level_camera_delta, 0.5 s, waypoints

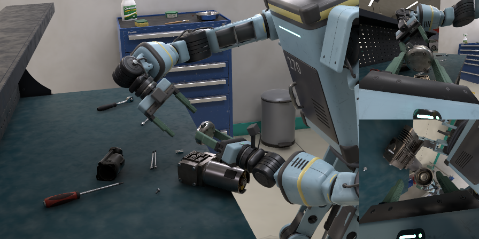R -21 511 1388, 71 67 -22, 68 -55 50, 85. L 52 540 1346, -73 -26 63, 58 25 77, 71. Base. Camera 697, -2 34 94, 100 5 0

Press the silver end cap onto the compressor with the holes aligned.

R501564530483477585417 L605505429502498475490 B500500500
